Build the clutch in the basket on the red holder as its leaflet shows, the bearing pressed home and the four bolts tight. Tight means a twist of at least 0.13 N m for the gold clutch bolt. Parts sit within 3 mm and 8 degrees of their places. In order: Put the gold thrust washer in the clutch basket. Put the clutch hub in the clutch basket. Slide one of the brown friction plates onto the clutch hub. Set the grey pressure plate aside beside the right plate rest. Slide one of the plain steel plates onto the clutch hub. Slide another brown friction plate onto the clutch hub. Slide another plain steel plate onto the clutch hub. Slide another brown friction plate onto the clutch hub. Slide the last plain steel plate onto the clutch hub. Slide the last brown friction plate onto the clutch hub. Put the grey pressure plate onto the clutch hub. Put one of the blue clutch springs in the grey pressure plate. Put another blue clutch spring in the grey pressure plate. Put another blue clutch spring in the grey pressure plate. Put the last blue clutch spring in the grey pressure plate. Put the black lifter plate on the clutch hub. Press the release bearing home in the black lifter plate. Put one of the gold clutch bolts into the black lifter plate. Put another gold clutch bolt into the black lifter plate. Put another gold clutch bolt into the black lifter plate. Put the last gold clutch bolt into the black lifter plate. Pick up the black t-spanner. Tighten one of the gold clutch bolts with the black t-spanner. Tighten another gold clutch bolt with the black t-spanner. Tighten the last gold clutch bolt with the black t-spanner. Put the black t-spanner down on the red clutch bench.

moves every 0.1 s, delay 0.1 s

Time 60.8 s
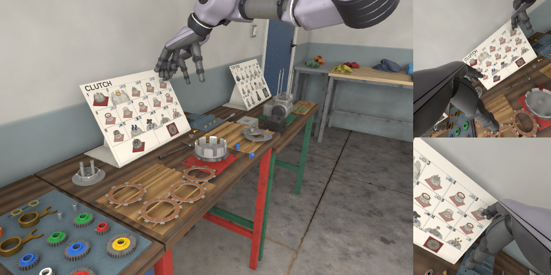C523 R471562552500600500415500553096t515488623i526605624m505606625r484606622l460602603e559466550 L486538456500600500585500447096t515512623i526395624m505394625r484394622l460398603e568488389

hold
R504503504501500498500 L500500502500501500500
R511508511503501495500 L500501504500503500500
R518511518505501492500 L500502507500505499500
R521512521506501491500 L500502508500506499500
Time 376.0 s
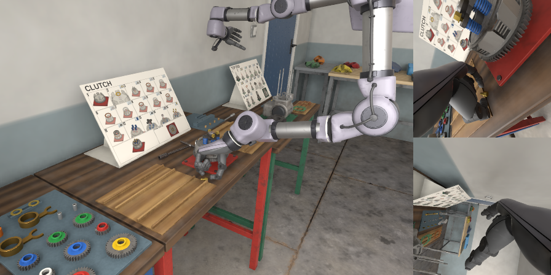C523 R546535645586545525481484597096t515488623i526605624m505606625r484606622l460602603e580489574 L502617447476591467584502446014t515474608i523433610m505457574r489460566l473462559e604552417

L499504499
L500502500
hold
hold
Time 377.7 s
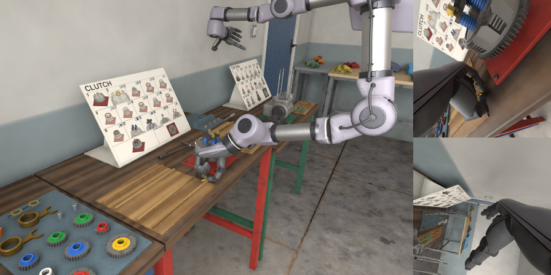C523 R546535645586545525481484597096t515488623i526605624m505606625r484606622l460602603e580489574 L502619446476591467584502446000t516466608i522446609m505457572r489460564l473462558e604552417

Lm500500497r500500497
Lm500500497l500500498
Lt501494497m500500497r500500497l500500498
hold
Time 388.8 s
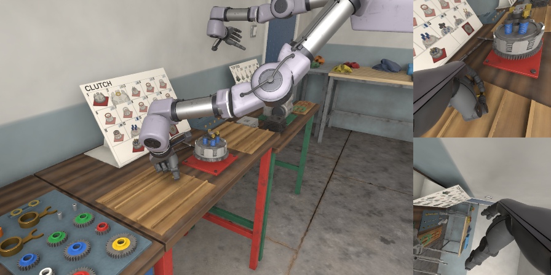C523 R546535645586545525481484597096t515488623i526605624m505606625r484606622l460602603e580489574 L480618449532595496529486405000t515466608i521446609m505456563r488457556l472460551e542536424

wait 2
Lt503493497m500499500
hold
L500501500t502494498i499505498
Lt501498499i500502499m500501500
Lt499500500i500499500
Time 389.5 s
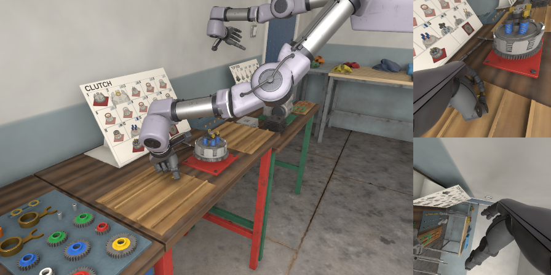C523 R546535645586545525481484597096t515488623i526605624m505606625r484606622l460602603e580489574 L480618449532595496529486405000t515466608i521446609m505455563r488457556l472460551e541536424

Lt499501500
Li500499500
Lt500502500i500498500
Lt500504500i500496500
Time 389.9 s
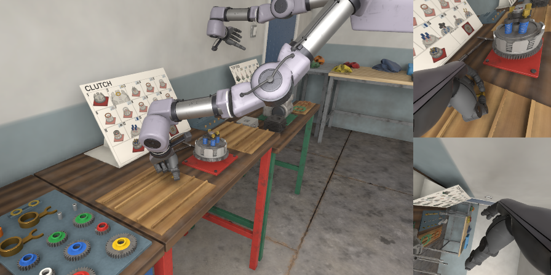C523 R546535645586545525481484597096t515488623i526605624m505606625r484606622l460602603e580490574 L480618449532595496529486405001t514467608i522445609m505456563r488457556l472460551e541536424

Lt501506500i501492500m500500503r500501503l500501502
L500500500t501504500m500501506r500501505l501502505
Lt501501500m500502507r500501505l501502506
Lt500499500m500501507r500501505l500501505
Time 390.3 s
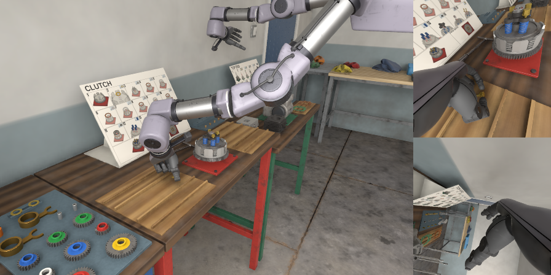C523 R546535645586545525481484597096t515488623i526605624m505606625r484606622l460602603e580489574 L480618449532595496529486405010t515472608i522438609m505456566r488457558l473461553e541536424

Lm500499505r500501505l500500504
Lt500499500m500499504r500502504
Lm500499502r500501503
hold
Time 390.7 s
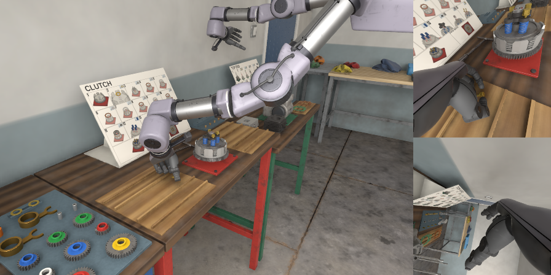C523 R546535645586545525481484597096t515488623i526605624m505606625r484606622l460602603e580489574 L480618449532595496529486405009t515471608i522437609m505457573r489459565l473462559e541536424

L500500500500500501500
L500498500500500503500
L501495499500501505500
L501496499500501510500
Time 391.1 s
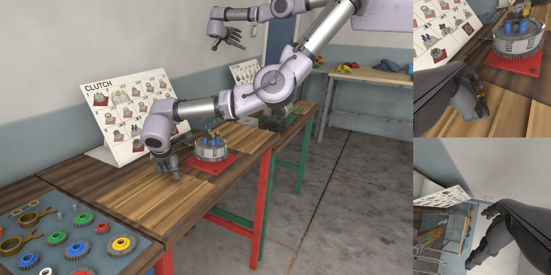C523 R546535645586545525481484597096t515488623i526605624m505606625r484606622l460602603e580489574 L480618449529596496529487405009t515470608i522437609m505456574r489460566l473462559e543537423

L501498500501502516500
L503499500501502518500
L503499499502502519500
L502499500502502519500
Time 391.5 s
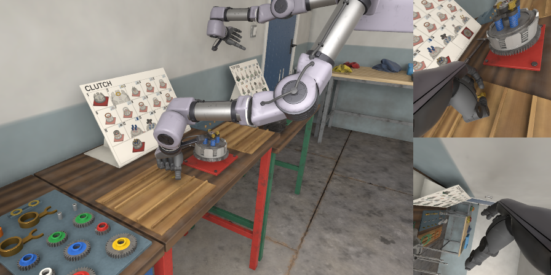C523 R546535645586545525481484597096t515488623i526605624m505606625r484606622l460602603e580489575 L480617449507600496529494404009t515470608i522437609m505456574r489460566l473462559e554541413

L502499499502502519500
L501499499502502519500
L501500499502502519500
L502500500502502519500
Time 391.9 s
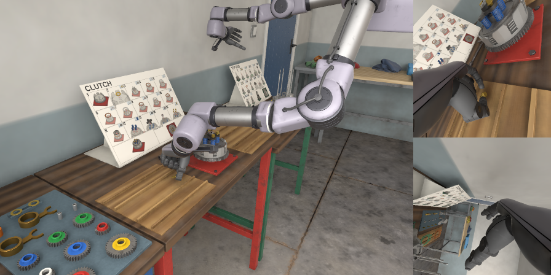C523 R546535645586545525481484597096t515488623i526605624m505606625r484606622l460602603e580489575 L479616449478598499526504403009t515470608i522437609m505456574r489460566l473462559e565543404

L502501500501502518500
L501502499501502514500
L500503499501501509500
L499503499
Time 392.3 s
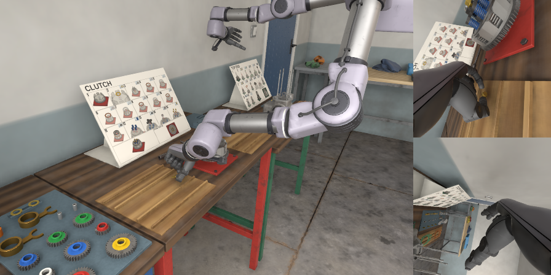C523 R546535645586545525481484597096t515488623i526605624m505606625r484606622l460602603e580489575 L479616449456590501521512403009t515470608i522437609m505456574r489460566l473462559e573543401

L500502500500500501500
hold
hold
hold
hold
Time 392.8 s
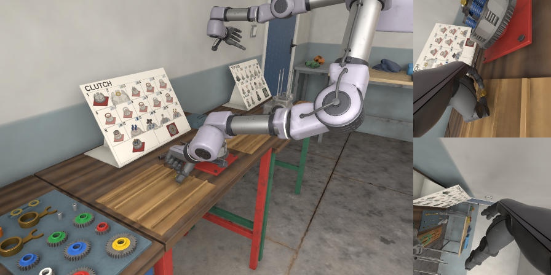C523 R546535645586545525481484597096t515488623i526605624m505606625r484606622l460602603e580489574 L479617449455589501521512403009t515470608i522437609m505456574r489460566l473462559e574543401

L500500501
L500500502
hold
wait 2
L500502499
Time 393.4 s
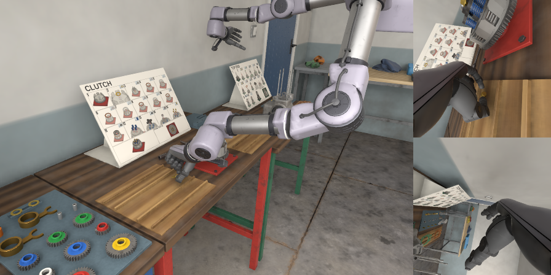C523 R546535645586545525481484597096t515488623i526605624m505606625r484606622l460602603e580489574 L479617449455589501521512403009t515470608i522437609m505456574r489460566l473462559e574544401

L499503499t500499500i500502500
Lt500495500i499505500
hold
Li499505500
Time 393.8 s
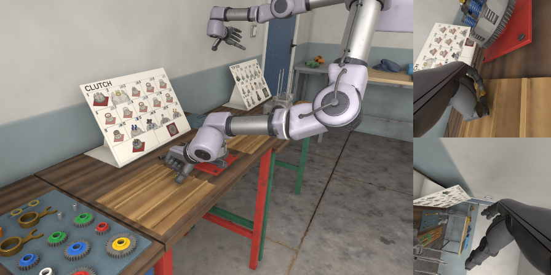C523 R546535645586545525481484597096t515488623i526605624m505606625r484606622l460602603e580489574 L478618449455589501521512403005t515468608i522440610m505456574r489460566l473462559e573544401

Lt500498500i499505500
Lt500498500i499505500
Lt500501499i500501499
Lt501498498i500502497m500500499r500500499l500500499
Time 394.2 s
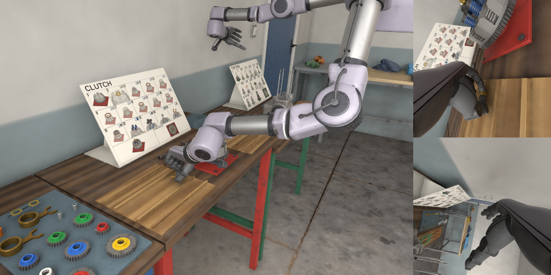C523 R546535645586545525481484597096t515488623i526605624m505606625r484606622l460602603e580489574 L478618449455589501521512403001t515466609i522444610m505456574r489460566l473462559e573544401

Lt501495497i499504496m500500497r500500497l500500497
L500500500
Lt501494498i500506498m500500497r500500497
Lm500500497r500500497l500500498
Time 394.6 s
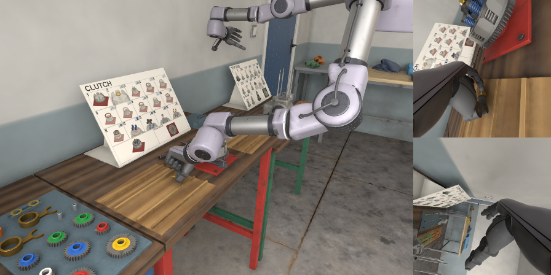C523 R546535645586545525481484597096t515488623i526605624m505606625r484606622l460602603e580489574 L478618449455589501521512403001t515466608i522444609m505456571r489459563l473462557e573544401

Lm500500497l500500498
Lt501493497i499507496m500500497r500500497l500500498
Lm500500497l500499498
Lm500500497r500499497l500499498
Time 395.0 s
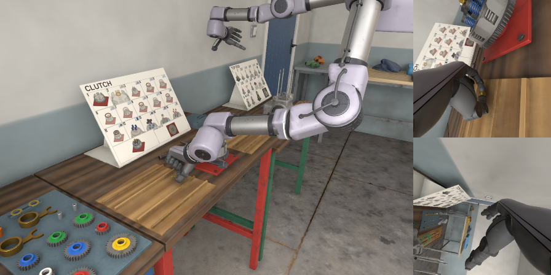C523 R546535645586545525481484597096t515488623i526605624m505606625r484606622l460602603e580489574 L478618449455589501521512403001t515466608i522444610m505456567r489459560l473462554e573544401

L500495500m500500497r500499497l500499498
L500489501
L500480500t502493497m500499498r500499498l500499498
L500474501501500500500
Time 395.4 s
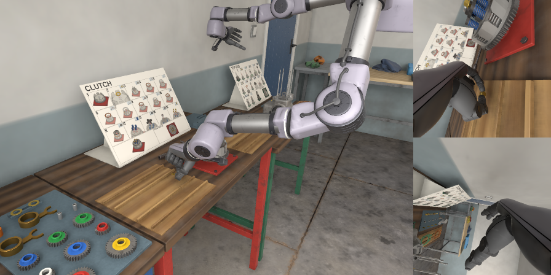C523 R546535645586545525481484597096t515488623i526605624m505606625r484606622l460602603e580489574 L478615449455589501521512403001t514466608i522444610m505456564r488458557l472461552e574543400

L500476504503500496500
L499481509506499491500
L498478516509497484500
L500473521511495477500
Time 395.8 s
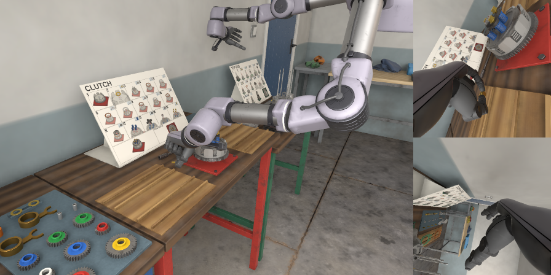C523 R546535645586545525481484597096t515488623i526605624m505606625r484606622l460602603e580489574 L479605452463593506524516404001t514466608i522444610m505455563r488458556l472460551e572540395

L502468523510494472500
L505467521508492469500
L508472516505491469500
L510478512504490468500
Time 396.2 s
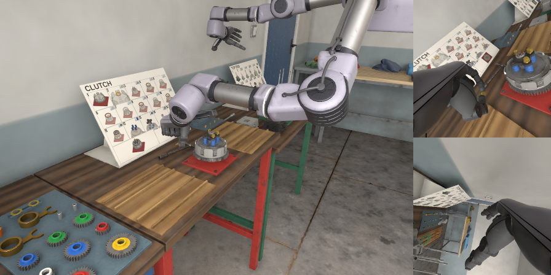C523 R546535645586545525481484597096t515488623i526605624m505606625r484606622l460602603e580489574 L482592461502598518541515410001t514466608i522444610m505455563r488458556l472460551e562537396

L512486511503490468500
L513494511502490468500
L516501513503491468500
L518505516504492468500
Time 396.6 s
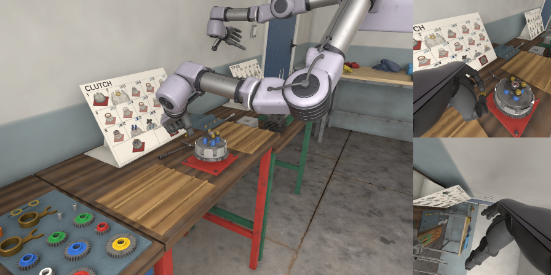C523 R546535645586545525481484597096t515488623i526605624m505606625r484606622l460602603e580489574 L489587467543587525556495418001t514466608i522444610m505455563r488458556l472460551e555536401

L520509520506494469500
L521510523508496471500
L519508522508497476500
L515506517507498483500
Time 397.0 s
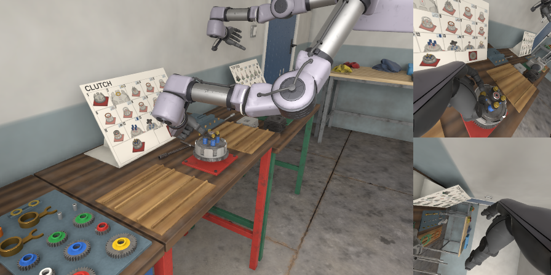C523 R546535645586545525481484597096t515488623i526605624m505606625r484606622l460602603e580489574 L499589476574557537557478421001t514466608i522444610m505455563r488458556l472460551e552539412

L508503509504499491500
hold
hold
hold
hold
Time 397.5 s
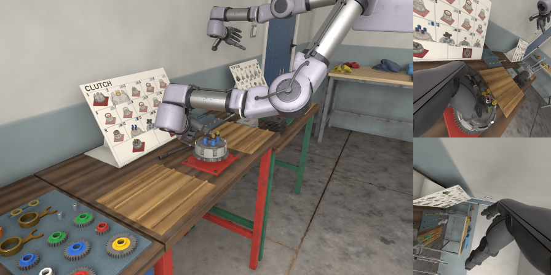C523 R546535645586545525481484597096t515488623i526605624m505606625r484606622l460602603e580489574 L502589480579546540555475420001t514466608i522444610m505455563r488458556l472460551e551541417

hold
L500501499
L500501498
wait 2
Lt503493498r500499500
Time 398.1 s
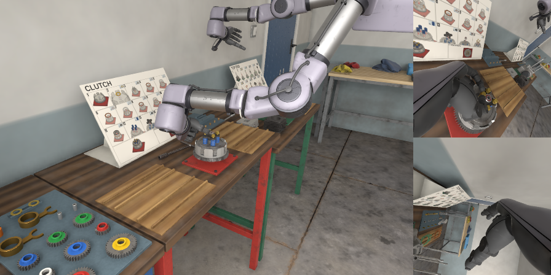C523 R546535645586545525481484597096t515488623i526605624m505606625r484606622l460602603e580489574 L502590479579546540555475420001t514466608i522444610m505455563r488458556l472460551e551541416

L500500501
L500500502501501499500
L500501503502501498500
L500502502501500498500
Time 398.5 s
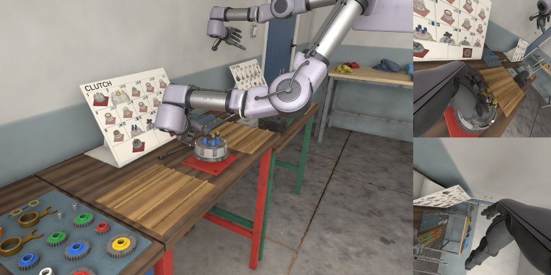C523 R546535645586545525481484597096t515488623i526605624m505606625r484606622l460602603e580489574 L502590479580545540555475420002t516466609i522444610m505455563r488457556l472460551e551541417

L500503500
L500504500
L500504500
L500504500
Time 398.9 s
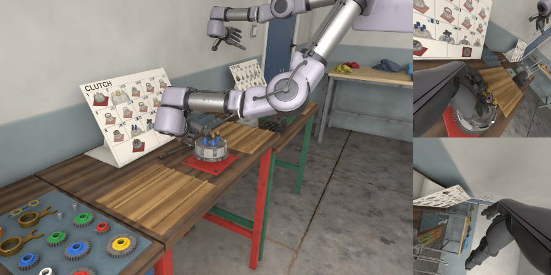C523 R546535645586545525481484597096t515488623i526605624m505606625r484606622l460602603e580489574 L502591480580543541554475420002t516466609i522444610m505455563r488457556l472460551e550541418

L500500500
hold
hold
Lt501492496
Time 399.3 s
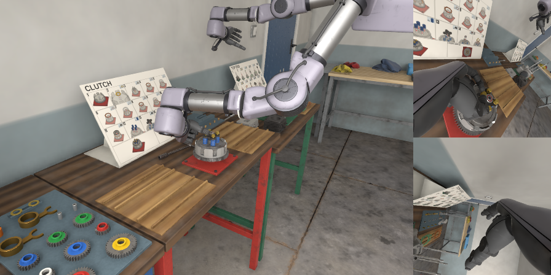C523 R546535645586545525481484597096t515488623i526605624m505606625r484606622l460602603e580490574 L502591480580544541554475420002t516466609i522445610m505455563r488457556l472460551e550541419

hold
hold
hold
L500499500500500501500
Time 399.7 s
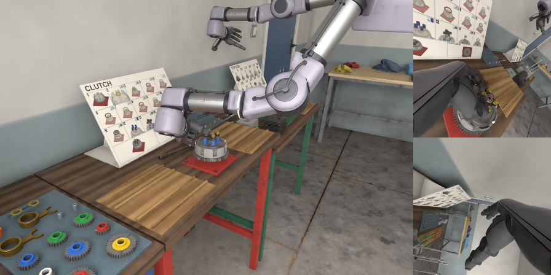C523 R546535645586545525481484597096t515488623i526605624m505606625r484606622l460602603e580489574 L502591480580544541554475420002t516466609i522444610m505455563r488457556l472460551e550541419

L500498500500500503500
L500499500499499505500
L500499500499499505500
L500500500500500504500
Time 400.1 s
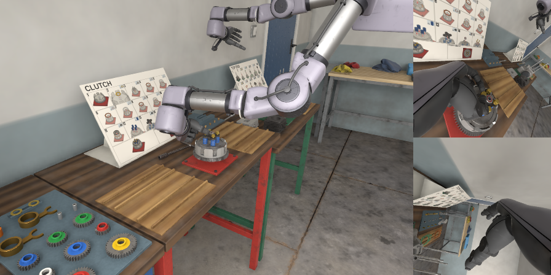C523 R546535645586545525481484597096t515488623i526605624m505606625r484606622l460602603e580489574 L502591480578547541555477420002t516466609i522444610m505455563r488457556l472460551e551541417

L500501500500500502500
L500502500
L500502500
L500502500
